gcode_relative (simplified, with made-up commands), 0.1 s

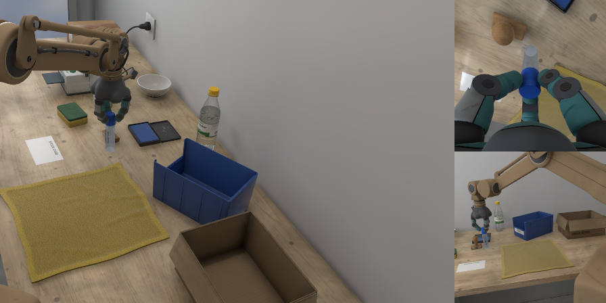R 764 -11 979, 0 0 -100, -70 -71 0, 24, tips 0 -22 120, 19 11 123, -20 11 122. Camera -256 -509 1686, 81 11 -58, 25 -96 16

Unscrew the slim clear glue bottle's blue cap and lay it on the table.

G91 G1 X0.2 Y0.4 Z-1.5 A0.0 B0.0 C0.0 S6.6
M100 (thumb) 0.0 7.1 -4.7
M100 (index) -9.3 -5.1 -11.8
M100 (middle) 7.5 -4.8 -12.2
